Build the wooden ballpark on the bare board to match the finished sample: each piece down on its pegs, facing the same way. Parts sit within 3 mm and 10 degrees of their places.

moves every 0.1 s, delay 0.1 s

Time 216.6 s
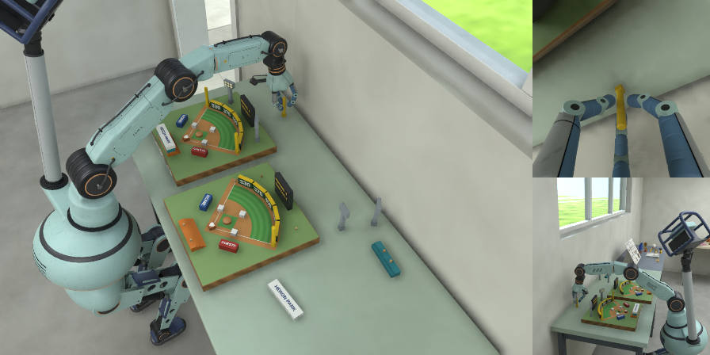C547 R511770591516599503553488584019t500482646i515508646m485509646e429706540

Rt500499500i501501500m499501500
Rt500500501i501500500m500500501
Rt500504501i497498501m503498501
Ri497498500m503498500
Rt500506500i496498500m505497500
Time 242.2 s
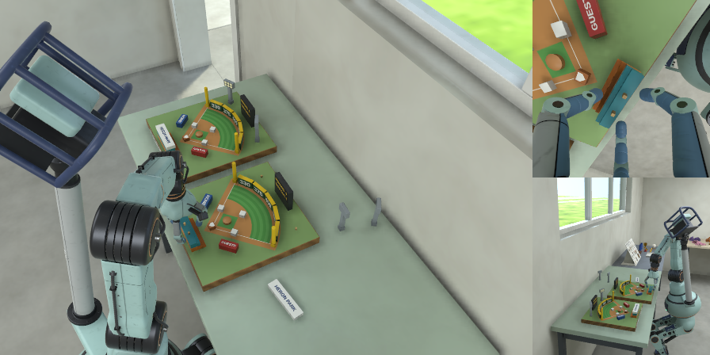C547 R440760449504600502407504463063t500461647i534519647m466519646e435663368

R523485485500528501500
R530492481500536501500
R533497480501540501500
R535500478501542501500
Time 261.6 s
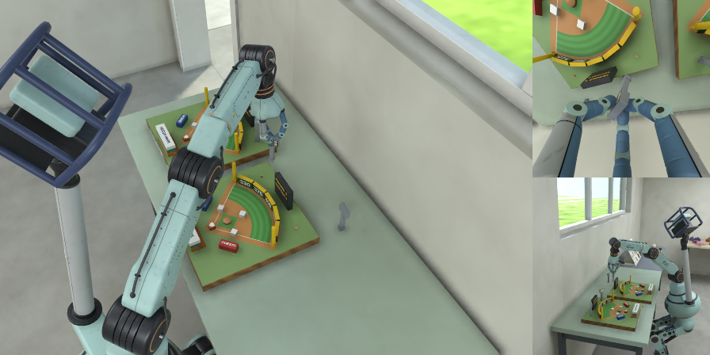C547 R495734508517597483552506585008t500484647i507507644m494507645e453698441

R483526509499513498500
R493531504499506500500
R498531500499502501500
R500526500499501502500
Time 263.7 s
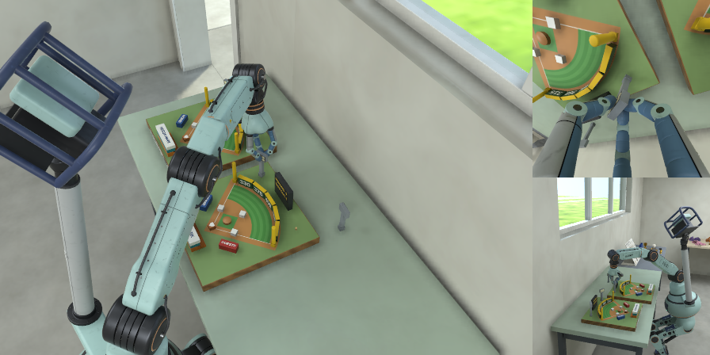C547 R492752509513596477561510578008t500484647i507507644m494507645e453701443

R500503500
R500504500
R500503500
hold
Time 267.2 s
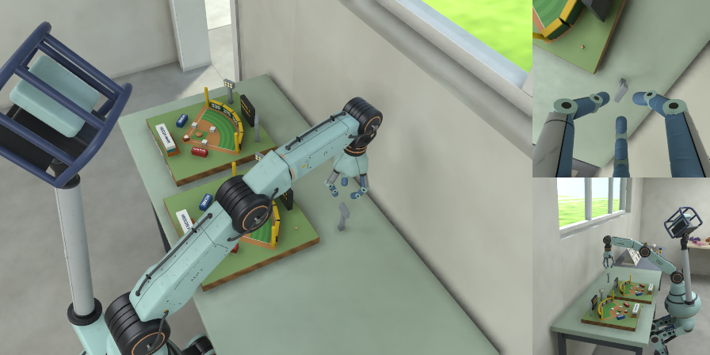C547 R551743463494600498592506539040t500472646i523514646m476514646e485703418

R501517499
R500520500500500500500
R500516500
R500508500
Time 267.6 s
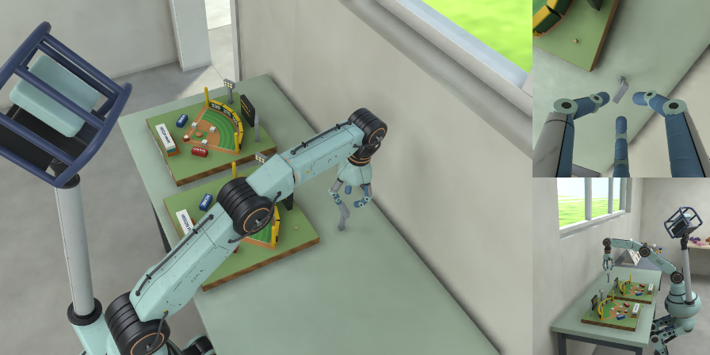C547 R552751462494600498592506538040t500472646i523514646m476514646e484700417

R500503500
hold
R500501500
hold
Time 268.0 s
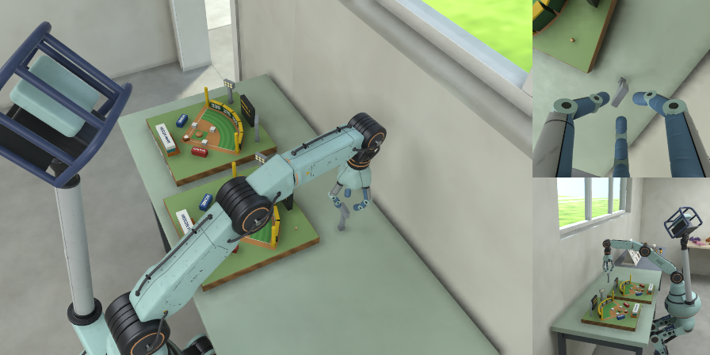C547 R552752462494600498592506538040t500472646i523514646m476514646e483700417

hold
hold
R500502500500500501500
R500504500
R500509500
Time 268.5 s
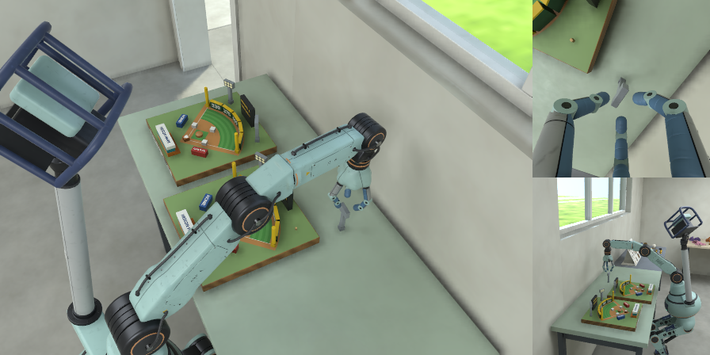C547 R552753462493600498592507538040t500472646i523514646m476514646e484701417

R500513500
R500515500
R500515500t500504500i497498500m504498500
R500511500t500503499i497498499m504498499
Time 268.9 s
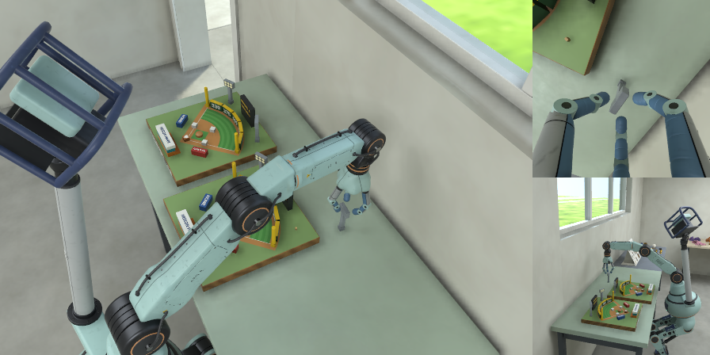C547 R552759462493600498592507538038t500473646i523514646m476514646e483700416

R500506500t500503500i498498500m503498500
R500503500t500502499i498498499m503498499
Rt500501501i499500501m501499501
Rt500502500i497499500m503498499
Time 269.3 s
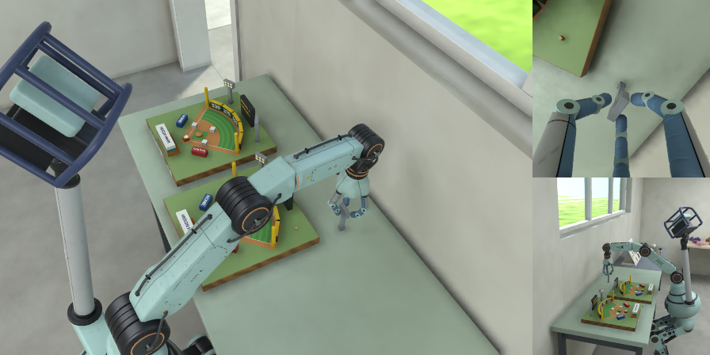C547 R552761462493600498592507538031t500477646i520512646m480512646e483700416

Rt500503501i498499501m503498501
Rt500504500i497498500m504498500
Rt500504500i497498500
Rt500505500i496498500m504497500
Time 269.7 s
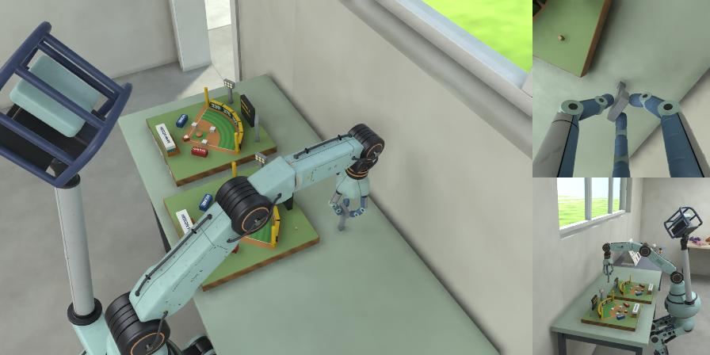C547 R552761462493600498592507538023t500481646i517510646m484510646e483700416

Rt500504500i496498500m504498500
Rt500505500i496498500m504498500
Rt500499500i496497500m499500500
Ri496497500m499500500
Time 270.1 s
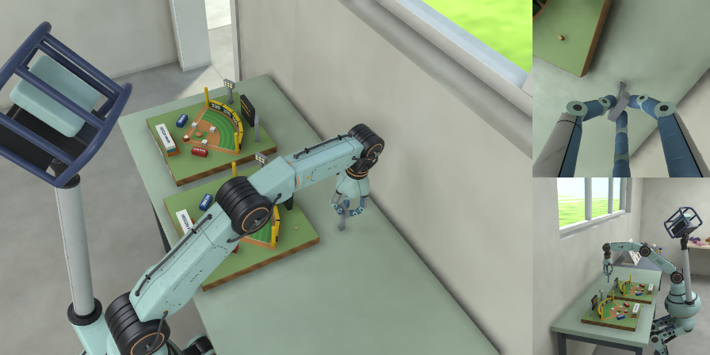C547 R552761462493600498592507538017t500483647i514509647m486509647e483700416

Ri496496500
Rt500503499i499499499m502498499
Rt500507497i496497497m506496497
Rt500510496i493495495m510494495
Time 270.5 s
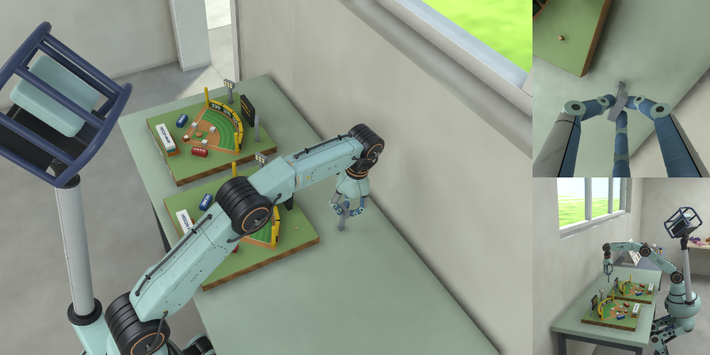C547 R552761462493600498592507538013t500483646i510507646m488508646e483700416

Ri493494495
Rm504495497
Ri497494498m501495499
Rm500495499
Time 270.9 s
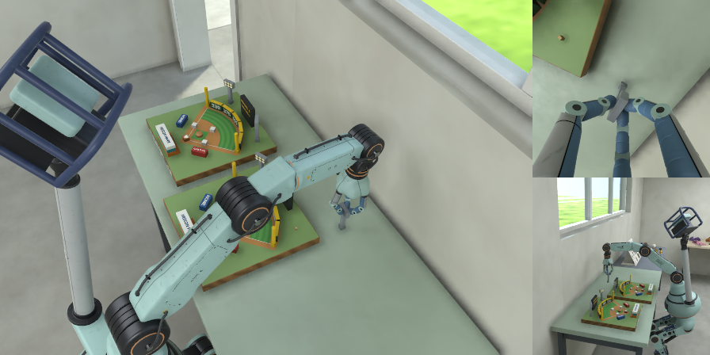C547 R552761462493600498592507538009t500483647i507507645m492507644e483700416

Ri498493498
R500499500
R500495500i495495496m504495497
R500490500
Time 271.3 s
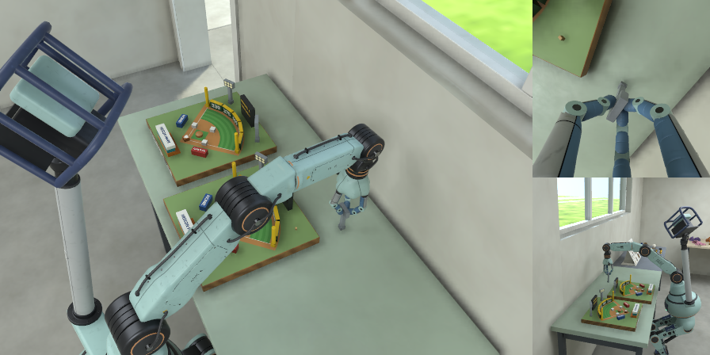C547 R552759462493600498592507538009t500483647i507507644m492507644e483700416

R500479500500499501500
R498469499500497501500
R495471499501490500500
R490479498501480499500i497495498
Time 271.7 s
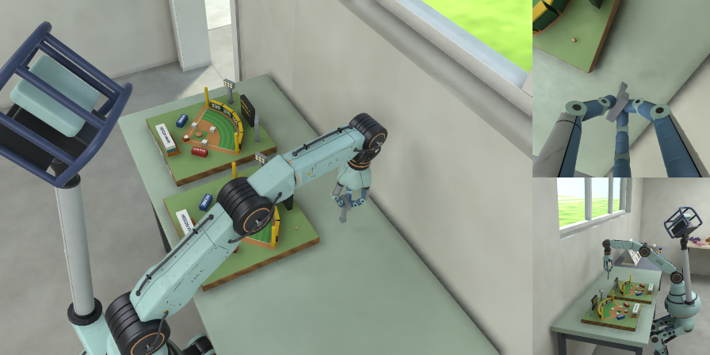C547 R551749462493600498589507544009t500483647i506507644m492507644e483700416

R485490498502470498500
R482497498503462498500
R479499497502457498500
R479499496502456498500
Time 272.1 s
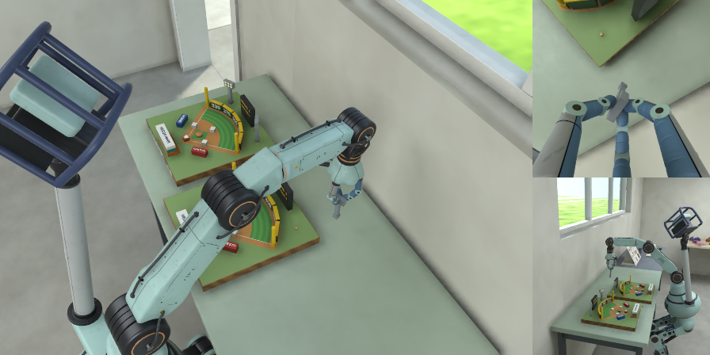C547 R542747461498600499547502588009t500483647i506507644m492507644e474689412

R479499496502455498500
R478500496501455498500
R478500497500455498500
R479499497500455497500
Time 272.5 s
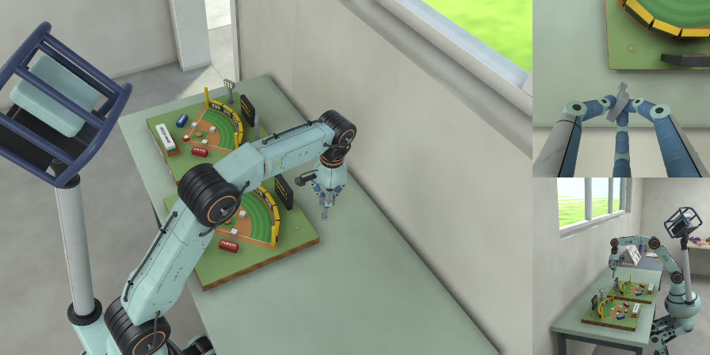C547 R534747459501600500490500600009t500483647i506507644m492507644e465680407

R479499497500455497500
R478500496499455497500
R479500496498455497500
R478499497498455497500
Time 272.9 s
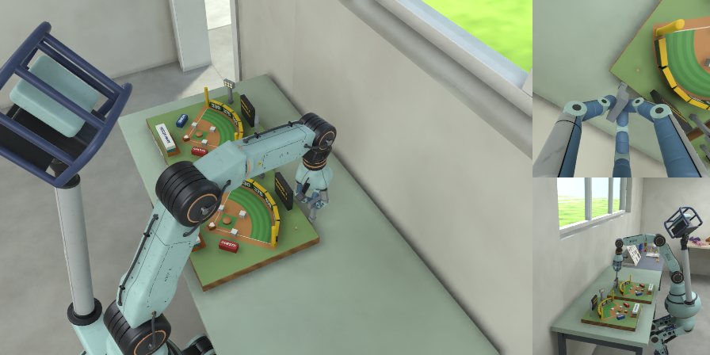C547 R525747458506600501430504571009t500483647i506507644m492507644e456673402

R479499497498457497500
R480500497498459497500
R484500497498466498500
R489500498498475498500
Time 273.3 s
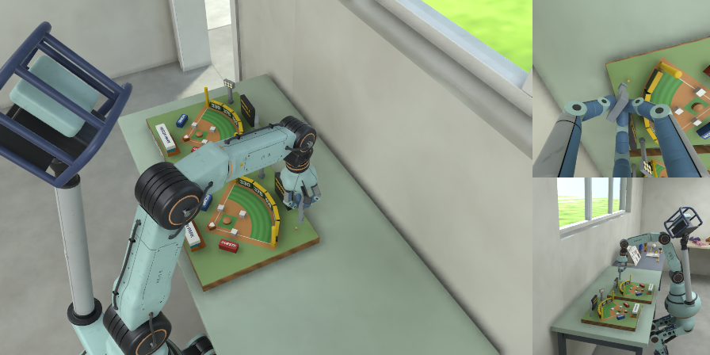C547 R517746456509600502402509519009t500483647i506507644m492507644e448669397

R494500499499486499500
R497500500499494500500
R499503500
R500507500
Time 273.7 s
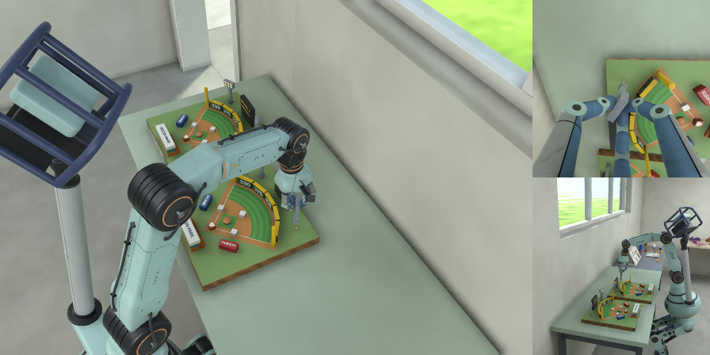C547 R515747456510599502401510506009t500483647i506507644m492507644e447668396

R500509500
R500508500
hold
R500501500
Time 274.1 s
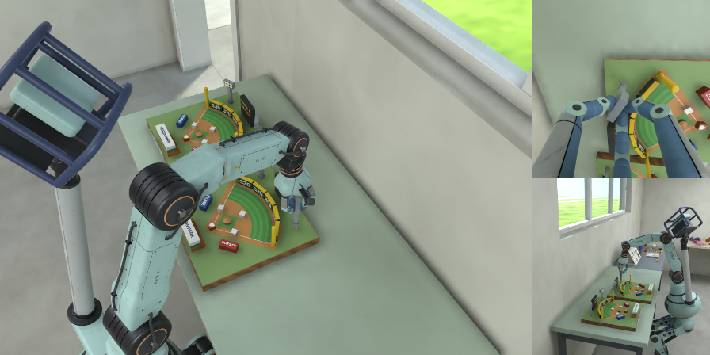C547 R515750456510599502401510506009t500483647i506507644m492507644e448669397

Ri498494497
hold
hold
R501501499500499499500i496495497
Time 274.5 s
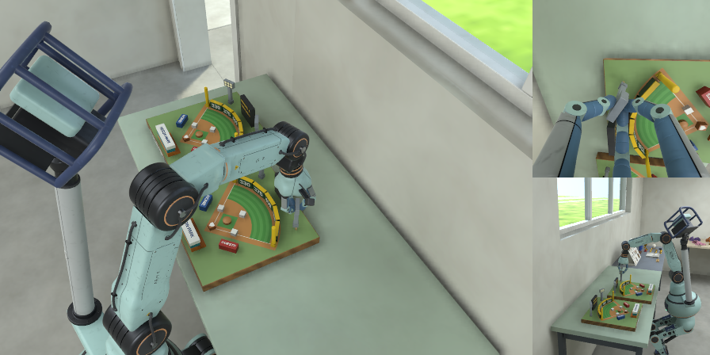C547 R515750456510599502401510506009t500483647i507507644m492507644e448669397

R500502498499498499500
R500502498499497499500
R500502499499497499500
R500502500
